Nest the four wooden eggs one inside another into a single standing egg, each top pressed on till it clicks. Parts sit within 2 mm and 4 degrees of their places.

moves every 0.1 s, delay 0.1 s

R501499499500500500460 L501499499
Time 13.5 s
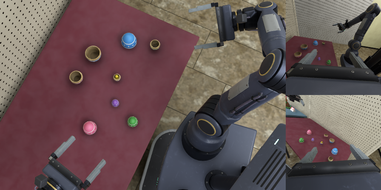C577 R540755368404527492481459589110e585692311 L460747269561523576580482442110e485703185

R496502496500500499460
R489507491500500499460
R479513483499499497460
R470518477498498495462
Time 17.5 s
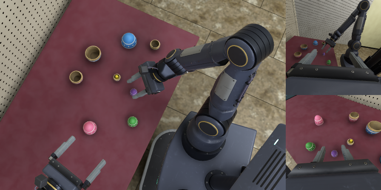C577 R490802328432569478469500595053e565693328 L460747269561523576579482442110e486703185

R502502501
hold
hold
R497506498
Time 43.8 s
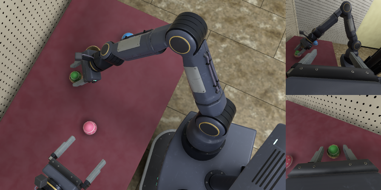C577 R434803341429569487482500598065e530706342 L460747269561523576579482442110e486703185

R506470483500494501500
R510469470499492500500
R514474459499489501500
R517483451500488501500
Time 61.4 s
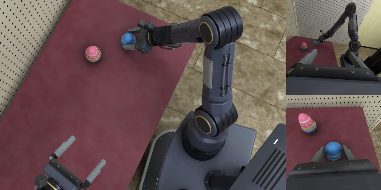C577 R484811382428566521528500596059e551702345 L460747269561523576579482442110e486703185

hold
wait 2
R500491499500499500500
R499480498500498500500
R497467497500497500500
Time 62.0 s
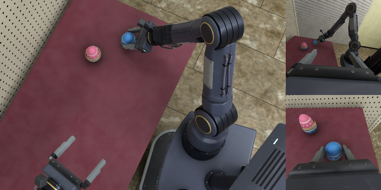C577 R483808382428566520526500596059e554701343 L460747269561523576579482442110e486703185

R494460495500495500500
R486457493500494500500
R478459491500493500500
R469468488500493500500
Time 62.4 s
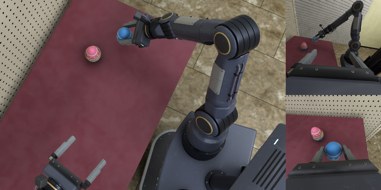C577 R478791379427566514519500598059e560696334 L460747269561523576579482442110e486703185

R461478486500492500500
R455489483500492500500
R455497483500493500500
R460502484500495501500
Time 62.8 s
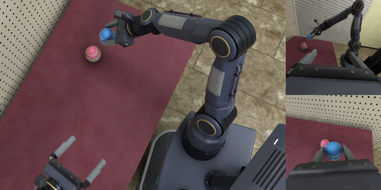C577 R460786373426567506508500600059e554697336 L460747269561523576580482442110e486703185

R468504488500496501500
R477506491
R487507495500498500500
R495505497
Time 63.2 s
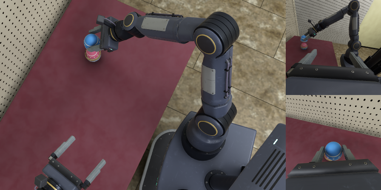C577 R449789370425566503504500600059e546699339 L460747269561523576580482442110e486703185

hold
R501499499
hold
R501500499
R501506494
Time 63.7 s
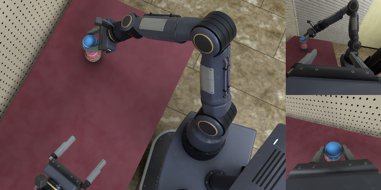C577 R449789370425566502503500600059e546700339 L460747269561523576580482442110e486703185

R500514490
R500521489
R500523492
R501519495
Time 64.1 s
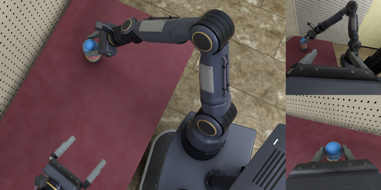C577 R449796366425566502503500600059e545703344 L460747269561523576580482442110e486703185

R501512498
R502508499
R501506499
R501504500
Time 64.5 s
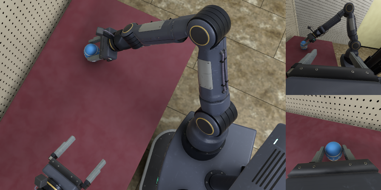C577 R449801366425566502503500600059e544705347 L460747269561523576580482442110e486703185

R501504500
hold
R501501499500501500500
hold
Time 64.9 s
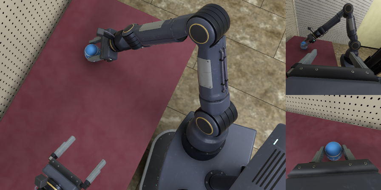C577 R449802366425566502503500600059e544706348 L460747269561523576580482442110e486703185

hold
R501502499500500500500
R501504499
R501506499
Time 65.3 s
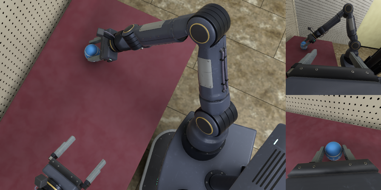C577 R449802366425566503504500600059e545706349 L460747269561523576579482442110e486703185

R501507500
R501507500
hold
R501501500
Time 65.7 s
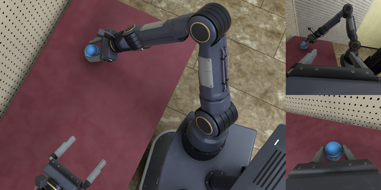C577 R449802366424565503504500600059e545707349 L460747269561523576580482442110e485703185

R501495500
R501485500
R501478499
R501483498
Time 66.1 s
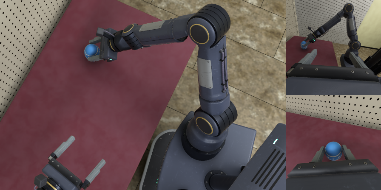C577 R449799366425566503504500600059e545703345 L460747269561523576579482442110e486703185

R501493499
hold
hold
R501508499
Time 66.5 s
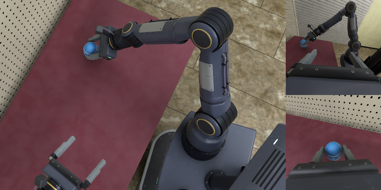C577 R449796366425566503504500600059e545702344 L460747269561523576579482442110e486703185

R501516499
R501517500
R501509500
hold
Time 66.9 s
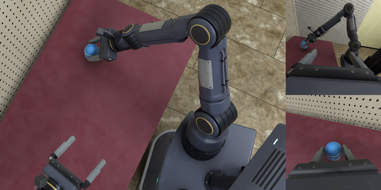C577 R449802366425566503504500600059e544706348 L460747269561523576580482442110e486703185

R501500499
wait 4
R500500500
hold
hold
hold
R501500500500500500528
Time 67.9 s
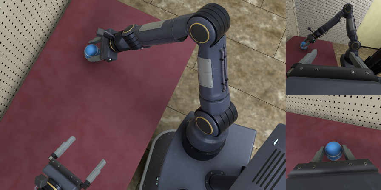C577 R449802366425566503504500600059e544706349 L460747269561523576579482442110e486703185

R501499500
hold
hold
hold
hold
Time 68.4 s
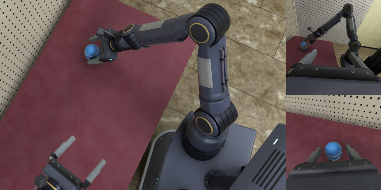C577 R449802366425566503504500600087e544706349 L460747269561523576579482442110e486703185

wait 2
R503495499
R508489499
R514480498
R519471498
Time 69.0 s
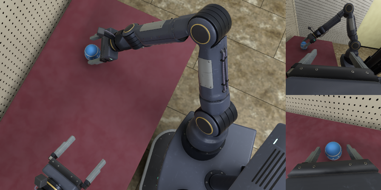C577 R451800366425566503504500600087e547703345 L460747269561523576579482442110e486703185

R523465498
R525462499
R525464499
R522469499
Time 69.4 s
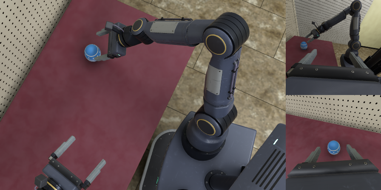C577 R460785365425566503504500600087e558695333 L460747269561523576579482442110e486703185

R517475499
R512482499
R508489499
hold
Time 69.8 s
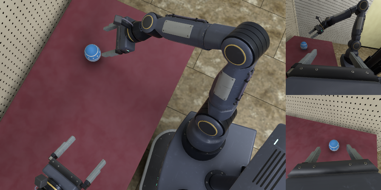C577 R466776365425566503504500600087e565693328 L460747269561523576579482442110e486703185

hold
hold
hold
hold
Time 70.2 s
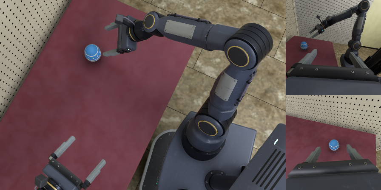C577 R467776365425566503504500600087e565693328 L460747269561523576579482442110e486703185

hold
hold
hold
hold
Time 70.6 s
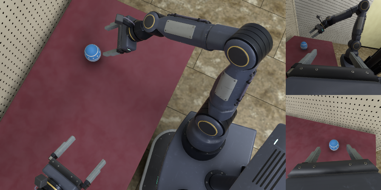C577 R467776365425566503504500600087e565693328 L460747269561523576579482442110e486703185

hold
hold
hold
hold
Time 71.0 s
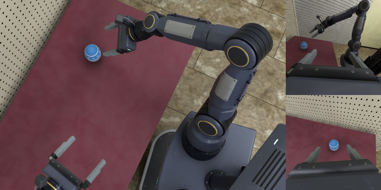C577 R467776365425566503504500600087e565693328 L460747269561523576579482442110e486703185

done
